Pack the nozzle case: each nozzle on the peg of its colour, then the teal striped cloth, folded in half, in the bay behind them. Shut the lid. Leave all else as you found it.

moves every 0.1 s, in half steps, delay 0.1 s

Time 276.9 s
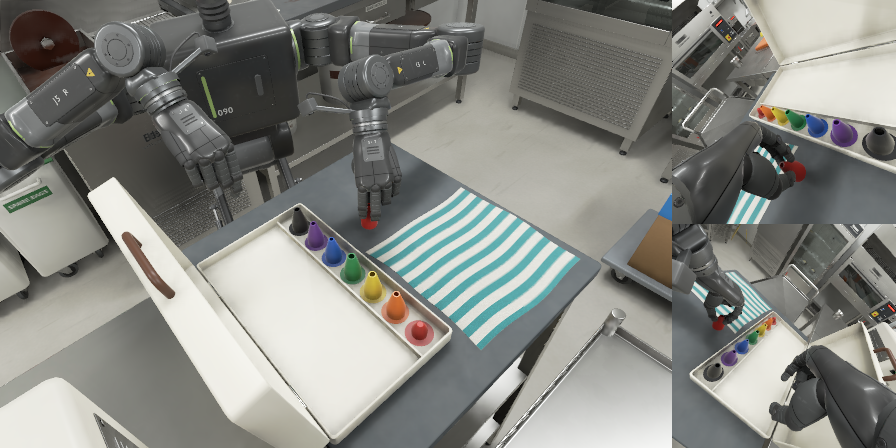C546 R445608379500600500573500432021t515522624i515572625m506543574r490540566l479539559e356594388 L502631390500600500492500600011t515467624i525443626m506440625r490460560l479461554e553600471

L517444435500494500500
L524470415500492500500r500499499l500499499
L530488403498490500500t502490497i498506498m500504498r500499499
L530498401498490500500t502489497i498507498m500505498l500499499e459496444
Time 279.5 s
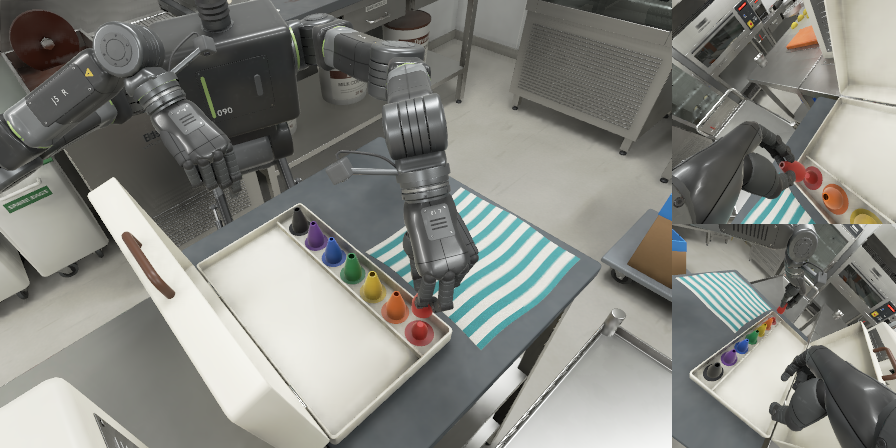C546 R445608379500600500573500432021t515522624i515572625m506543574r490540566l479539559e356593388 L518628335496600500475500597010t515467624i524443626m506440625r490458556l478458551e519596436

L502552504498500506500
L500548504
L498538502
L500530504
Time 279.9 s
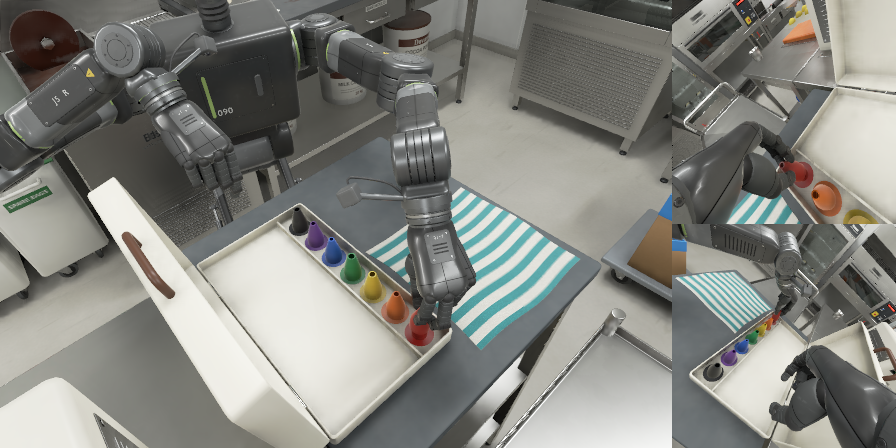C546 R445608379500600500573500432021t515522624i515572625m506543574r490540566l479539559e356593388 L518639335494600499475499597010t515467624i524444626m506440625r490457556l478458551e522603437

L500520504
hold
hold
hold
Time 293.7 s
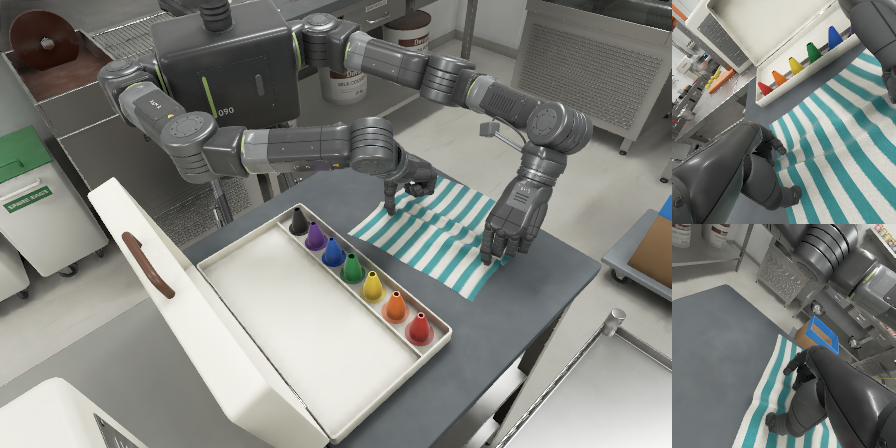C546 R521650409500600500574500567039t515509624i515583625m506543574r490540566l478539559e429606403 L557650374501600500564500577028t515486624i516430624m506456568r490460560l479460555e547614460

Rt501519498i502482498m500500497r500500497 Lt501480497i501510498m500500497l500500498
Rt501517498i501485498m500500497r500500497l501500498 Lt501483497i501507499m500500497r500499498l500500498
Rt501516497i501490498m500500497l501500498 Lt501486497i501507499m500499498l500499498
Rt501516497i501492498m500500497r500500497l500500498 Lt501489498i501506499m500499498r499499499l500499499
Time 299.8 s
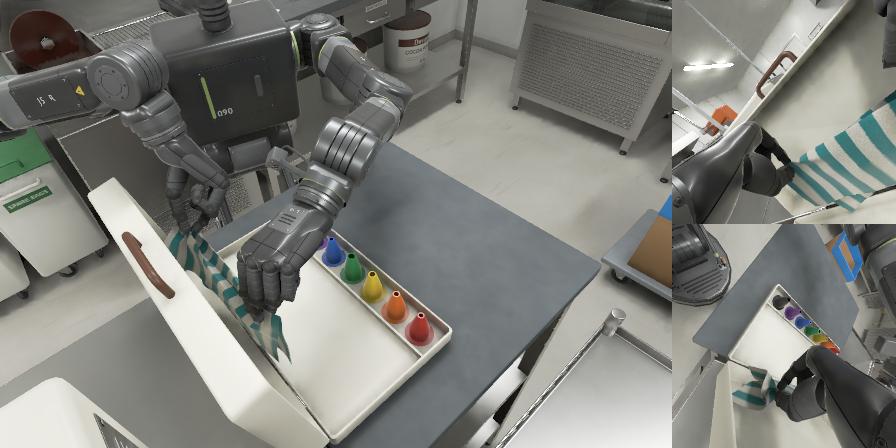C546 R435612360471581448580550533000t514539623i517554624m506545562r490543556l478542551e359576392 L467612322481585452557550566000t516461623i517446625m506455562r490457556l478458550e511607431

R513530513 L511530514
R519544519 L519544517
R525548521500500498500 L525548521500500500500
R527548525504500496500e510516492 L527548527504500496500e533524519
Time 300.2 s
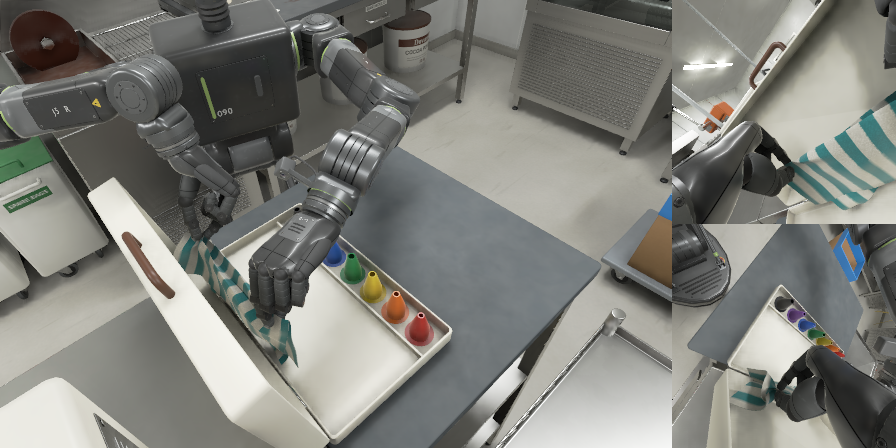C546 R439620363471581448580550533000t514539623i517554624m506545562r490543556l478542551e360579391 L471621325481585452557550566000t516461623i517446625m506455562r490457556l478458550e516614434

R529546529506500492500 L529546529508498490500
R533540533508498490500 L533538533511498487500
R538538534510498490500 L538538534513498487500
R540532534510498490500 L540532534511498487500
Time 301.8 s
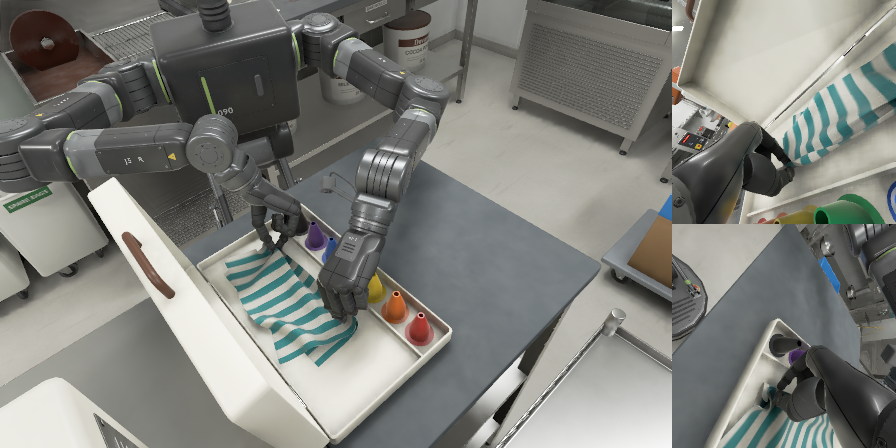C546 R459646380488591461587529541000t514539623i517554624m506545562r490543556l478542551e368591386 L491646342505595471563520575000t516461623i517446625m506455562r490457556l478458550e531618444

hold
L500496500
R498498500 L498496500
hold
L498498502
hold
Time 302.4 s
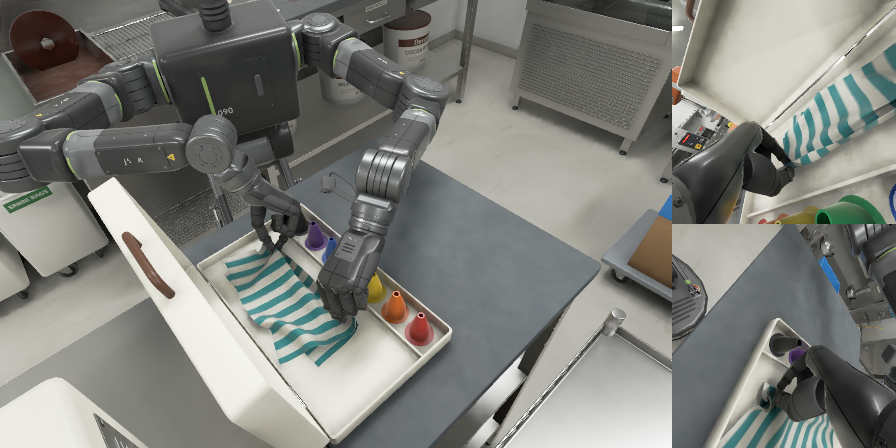C546 R459646380488591461587529541000t514539623i517554624m506545562r490543556l478542551e368592386 L490646341505595471563520575000t516461623i517446625m506455562r490457556l478458550e531618444

hold
L500496502t500493498i501506497m500500501r500501501l500500501
L500492502t500502500i500497500m500500504r500502503
L500480502t499513501i498486501m500501509r500501505l501502504
L500472502t499517501i498483501m500501507r500502506l501502505
L502466496510498492500r500501504
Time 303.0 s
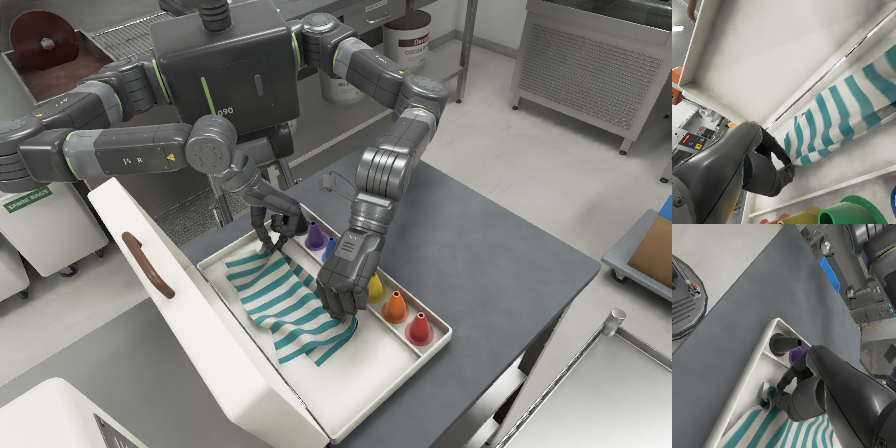C546 R459646380488591461587529541000t514539623i517554624m506545562r490543556l478542551e368592386 L491644341505595471563520575005t515467624i516439625m506456569r490458559l479459553e531617444

L503464488519496483500m500500502r500500502
L505470478525496479500t500502500m500500502r500500502l500500502
L507482474525496481500m500500502r500500502
L503488482515498487500m500500502r500500502l500500502
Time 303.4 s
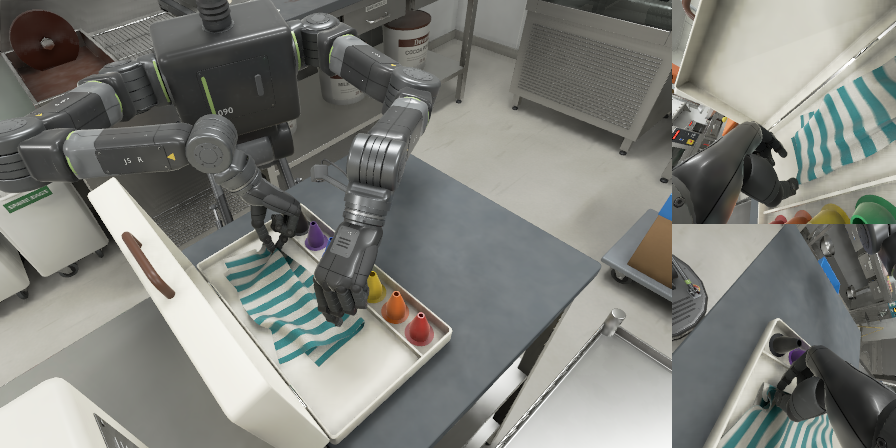C546 R459646380488591461587529541000t514539623i517554624m506545562r490543556l478542551e368592386 L492638338516597484562502578020t515478624i515428626m506456572r490459563l479460557e519606435

Lm500500502r500500502l500500502
hold
Lr500501501
Ll500501501
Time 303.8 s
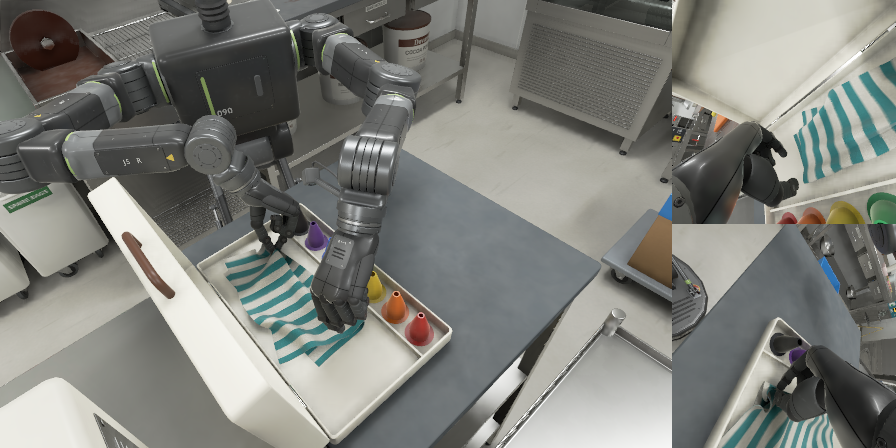C546 R459646380488591461587529541000t514539623i517554624m506545562r490543556l478542551e368592386 L493637337520597489562496579021t515478624i515428626m507457574r490459565l478460559e516604434

hold
Lt501499500i500499500
Lt521490500i500489500m499500509r500500502
Lt544470490i502462494m498483538r499497524l501502507
L500498504t551451473i505441481m496435550r495464552l495487535
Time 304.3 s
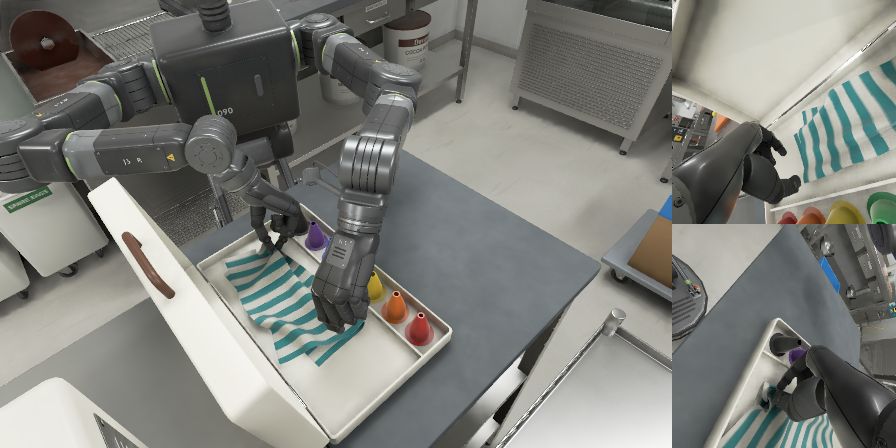C546 R459646380488591461587529541000t514539623i517554624m507545562r490543556l478542551e368592386 L493637337520597489562497579019t547462622i516404624m505452599r490461580l479463564e516604434

Lt531439458i509447476m498402525r493411540l485447543
Lt503445457i509468480m500407490r494404511l478420519
Lt487464472i507486488r497433484l484430492
Lt492486488i503496497m501489492l494472489
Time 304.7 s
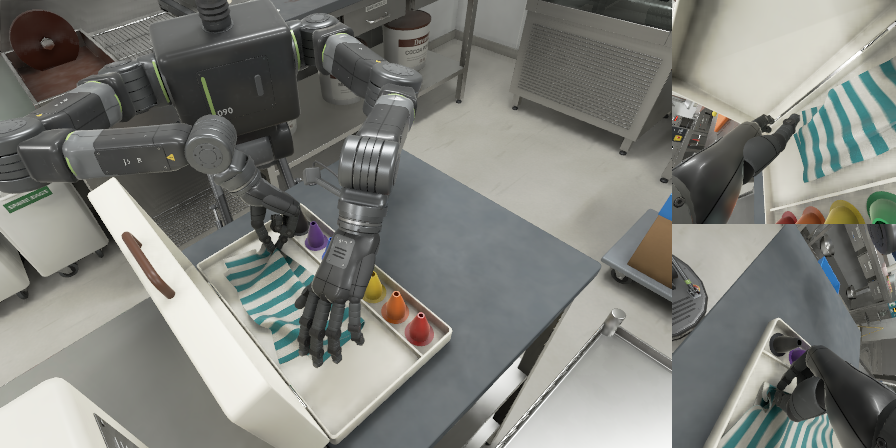C546 R459646380488591461587529541000t514539623i517554624m506545562r490543556l478542551e368592386 L493637337520597489562497579030t562400575i526360600m504349605r483363605l459384592e516604434

Lt496499501i502504504m500515511l501494495
Lt495509512i502516514m500562521r502532516l502512509
Lt486516517i503521516m501599490r505585507l509548511
Lt477521518i502523515m501589448r507599465l517576485
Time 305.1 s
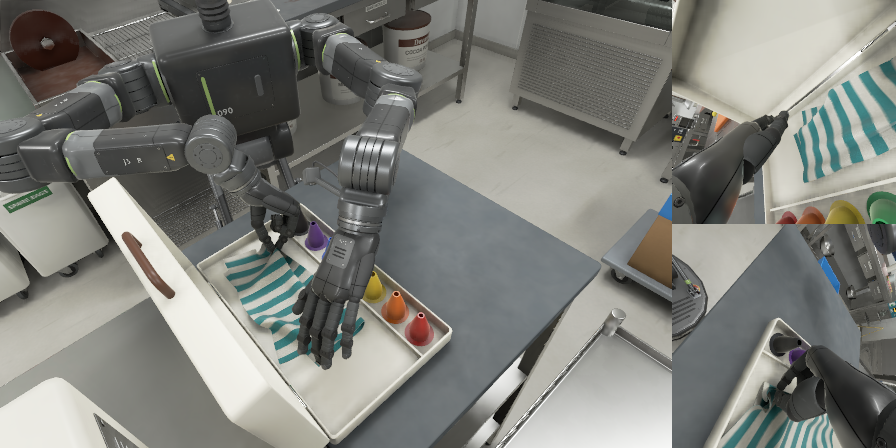C546 R459646380488591461587529541000t514539623i517554624m506545562r490543556l478542551e368592386 L493637337520597489562497579000t555407586i528373612m504412625r485396620l462400601e516604434

Lt478514509r506566440l515564456
Lt487507502i500510505l512529453
Lt495502499r500500480l504503474
Lt499502500m500499494r500499495
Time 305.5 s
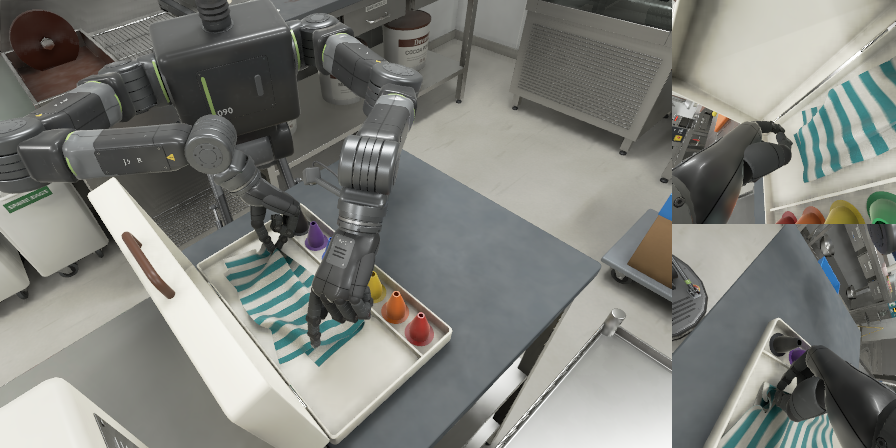C546 R459646380488591461587529541000t514539623i517554624m506545562r490543556l478542551e368592386 L493637337520597489562497579000t534420594i529390621m505461569r490463561l478463557e516604434

L500502502l501500497
L502514502r500500499
L504526502502498500500t500501500
L504534502t499500500
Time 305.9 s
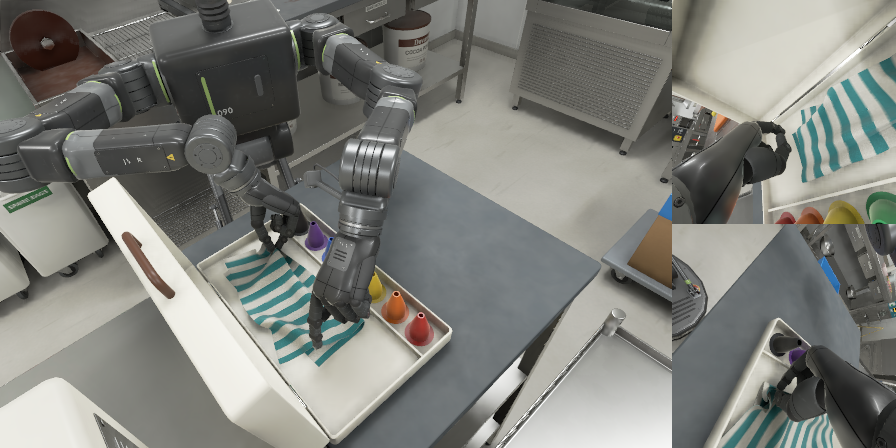C546 R459646380488591461587529541000t514539623i517554624m506545562r490543556l478542551e368592386 L493641336520597490561496579000t534422594i529390622m505459564r490462559l478463554e516606434

L500536502
L500530502
L500520502
hold
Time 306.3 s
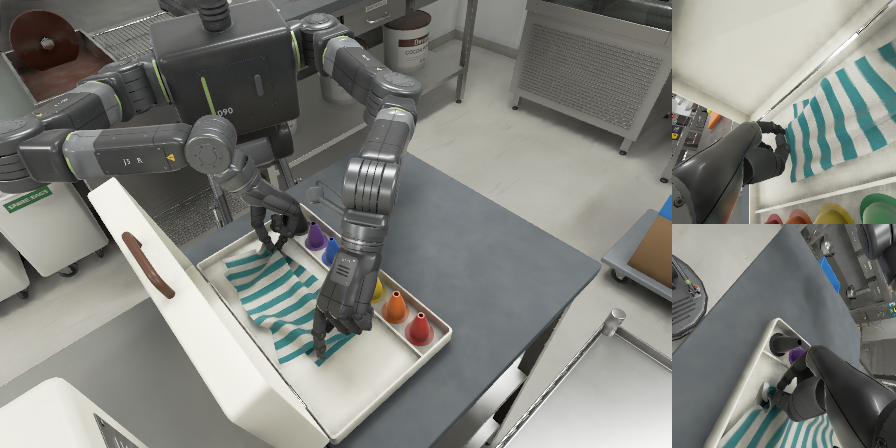C546 R459646380488591461587529541000t514539623i517554624m507545562r490543556l478542551e368592386 L493647336520597490561496579000t533422594i529390622m505459564r490462559l478463554e516610434

L500500504
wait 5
L500498502
L500500502
hold
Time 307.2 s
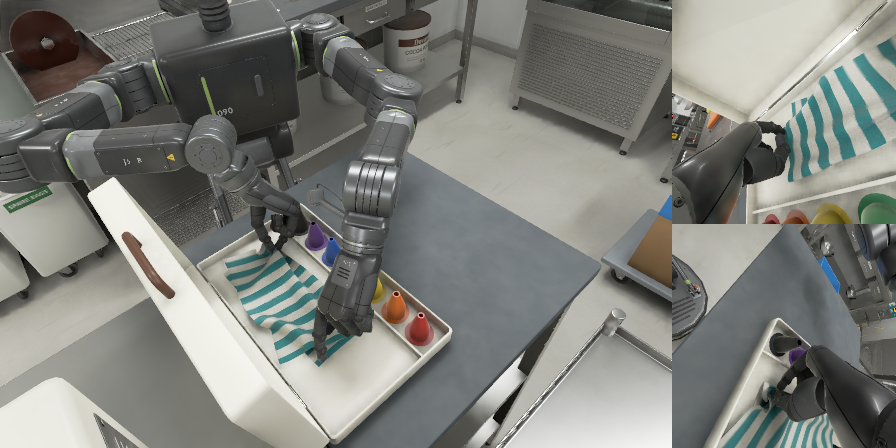C546 R459646380488591461587529541000t514539623i517554624m506545562r490543556l478542551e368592386 L493648336520597490561496579000t533422594i529390622m505459564r490462559l478463554e516610434

L496500502
L490500498
L482502497
L476502493i500500499
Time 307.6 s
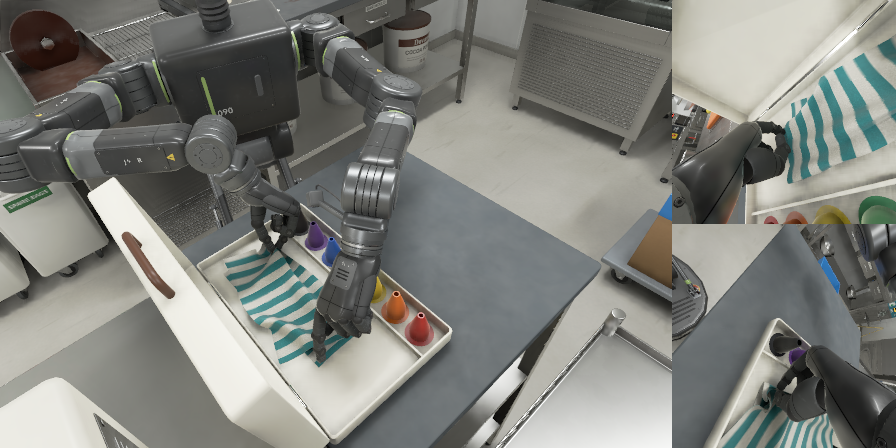C546 R459646380488591461587529541000t514539623i517554624m506545562r490543556l478542551e368592386 L492648336520597490561496579000t533422594i528391622m505459564r490462559l478463554e515610433

L472502491i501499499
L466502492i501497498
L468500491i502496499
L474500493i502496499
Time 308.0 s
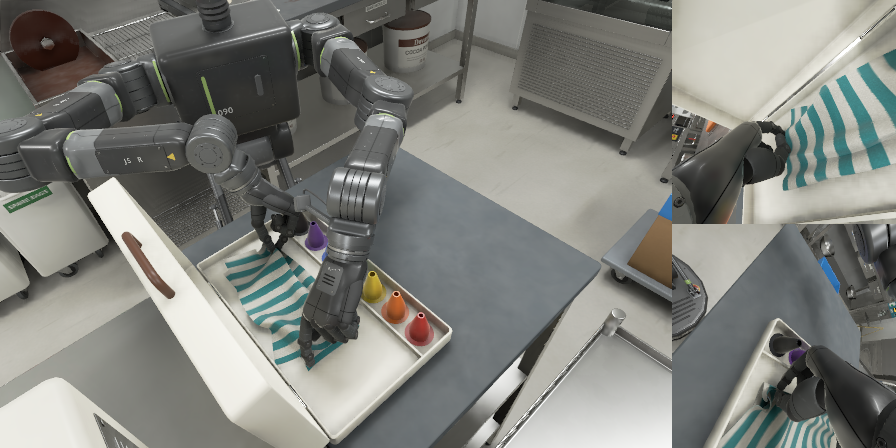C546 R459646380488591461587529541000t514539623i517554624m506545562r490543556l478542551e368592386 L486648333519598490561496579000t533422594i527392622m505459564r490462559l478463554e510610431

L484500499i503496499
Li502496499
L498500502i502497499
hold
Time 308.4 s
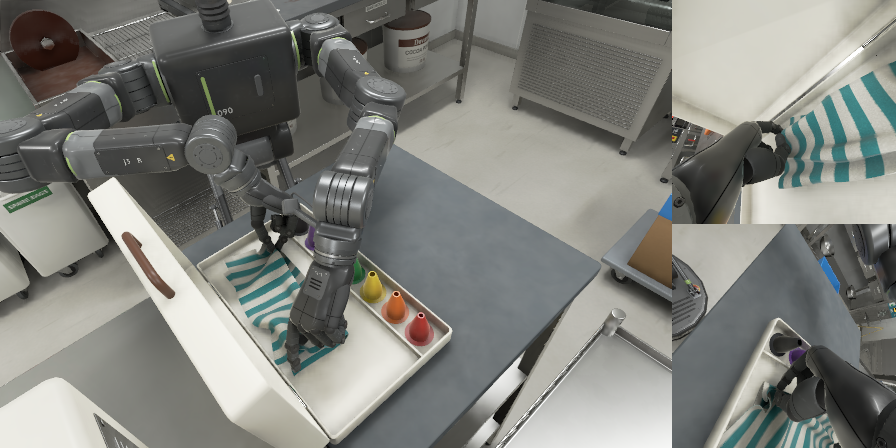C546 R459646380488591461587529541000t514539623i517554624m506545562r490543556l478542551e368592386 L484648333520598489561496579000t533422594i529390621m505459564r490462559l478463554e508610430

Li502498499
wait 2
R500496502t501504499i500497499m500500501r500500501l500500501 L498498504
R500492502t501495501i499506501m500499505r500498503l501498502 L498494504i501498499
R500484502t501484502i499517502m500498509r500498505l500499504 L500482504
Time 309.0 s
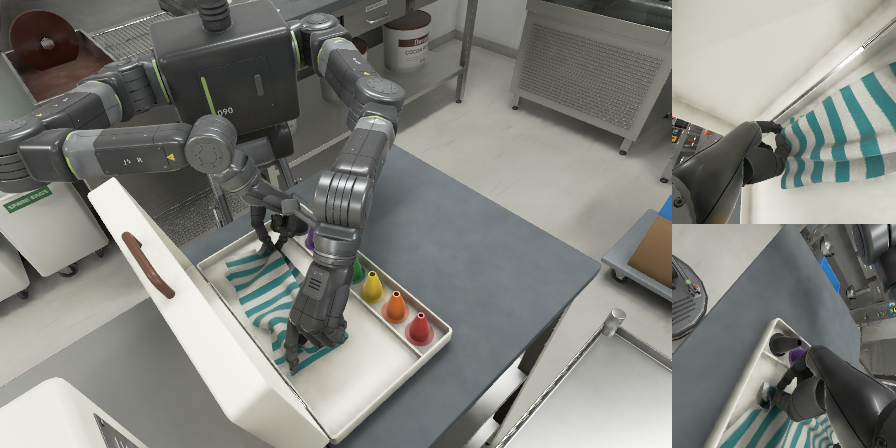C546 R459646380488591461587529541000t514538623i516555624m507545564r490542557l478541552e368591386 L483648333520598490561496579000t533422594i530389621m505459564r490462559l478463554e508609430

R500476504t501481502i499520502m500499506r500498508l501498505 L502466504
R500460504t500485501i499515501 L504440506i499502501
R500442502m500500502l500500502 L506420508
R498428500500500498500m500500505r500500502l500500502 L513404515
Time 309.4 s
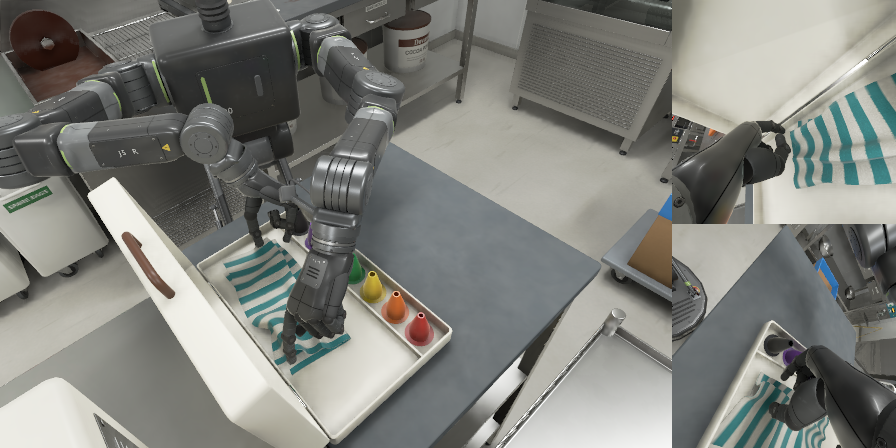C546 R459638380488591461587529541023t515520625i515574626m507544570r490540565l478539557e368588387 L484637333520597490561496579000t533422594i529389621m505459564r490462559l478463554e507604430

R496416498498500496500 L523404527
R492414494492498494500l501499502e489464513 L544428548500494502500e561470531
R489412488488496493500l501500501e483464513 L565458567498486504500e600492550
R485414481488496491500l501500501e477472513 L578484579498482508500e613514565
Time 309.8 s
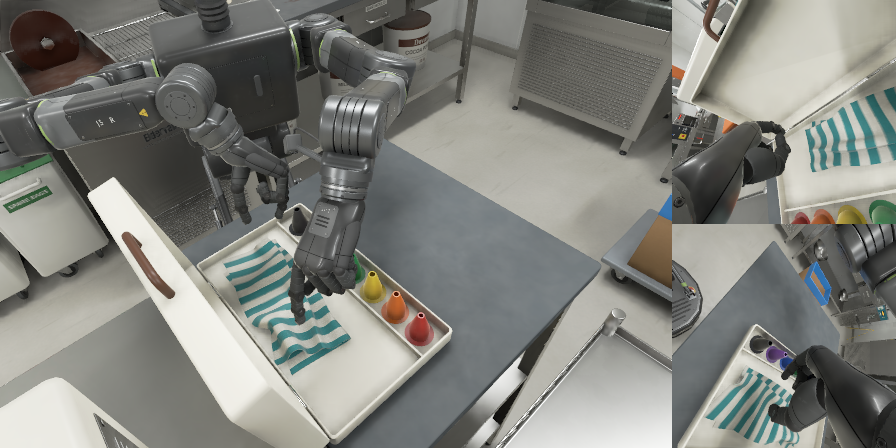C546 R457618377494589455587526541025t515519625i515575626m507543575r490540566l479539559e365581389 L495622344519598490556498583000t533422594i529390621m505459564r490462559l478463554e519597436

R483416477488498491500e476478511 L580494583496480508500e605524569
R479418471486498491500e476482511 L580500583496478508500
R479420471486496491500e480482511 L576502583496480508500
R477420471487496489500e482482511 L576502583498480508500
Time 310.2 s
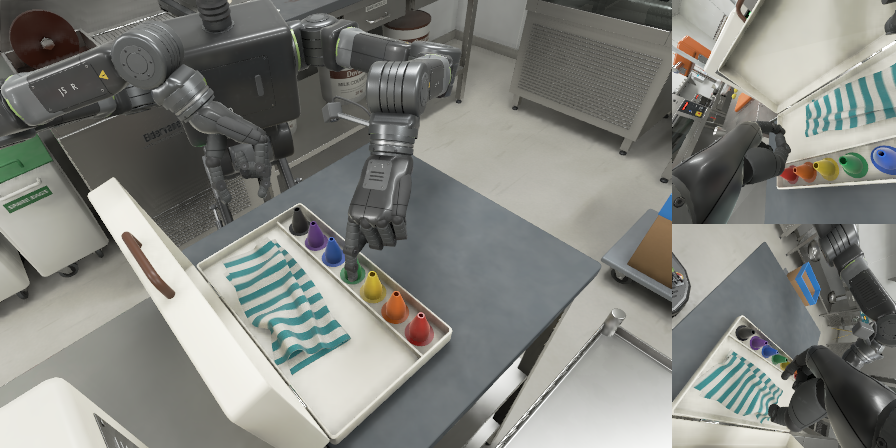C546 R453603372500585448588524540025t515519625i515575626m507543575r490540566l479539559e360577392 L509622358515598489545503589000t533422594i529390621m505459564r490462559l478463554e540602452

R479422471487496489500e482484511 L576502581498480508500
R479420469486496491500 L576502579498478508500
R477420469486498491500 L578502581498478510500
R476420467487498489500 L576500581496480508500
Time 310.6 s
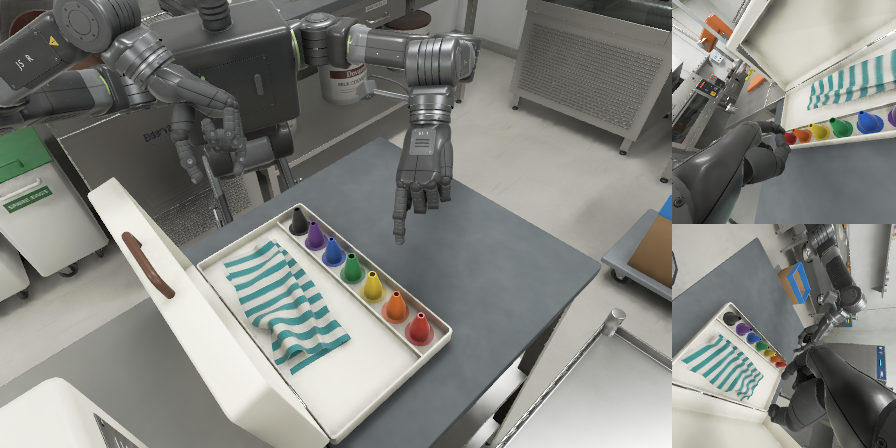C546 R448584364509579439589521540025t515519625i515575626m507543575r490540566l479539559e357574394 L528622377510599488528508596000t533422594i529390621m505459564r490462559l478463554e553606470

R476424463487496489500 L576500581496480508500
R474436451486496491500 L576498581498480508500
R473450439486498491500e494496504 L576498579498480508500
R475472427485498489500e490506500 L574500579496478508500
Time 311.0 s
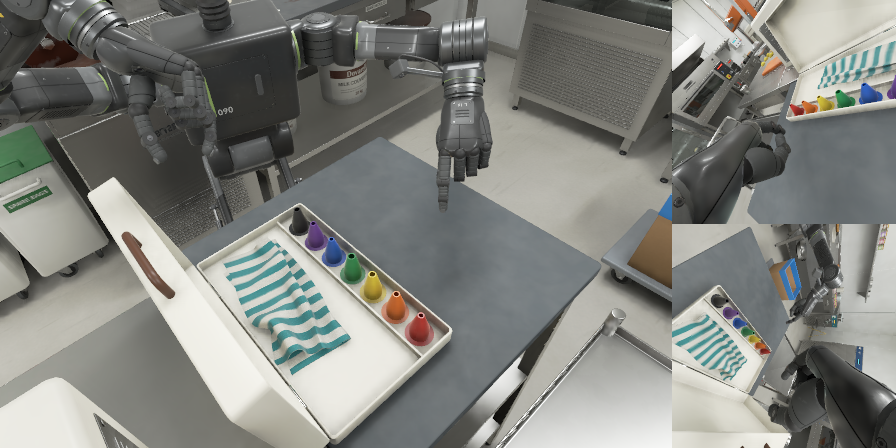C546 R444573354515573433590518541025t515519625i515575626m507543575r490540566l479539559e356572395 L542622392507599487515512598000t533422594i529390621m505459564r490462559l478463554e560608490

R474492421488496491500 L574500579496478508500
R473508423490498492500 L574498579498480506500
R471512429 L571498575498482506500
R472514445 L561498567496484506500
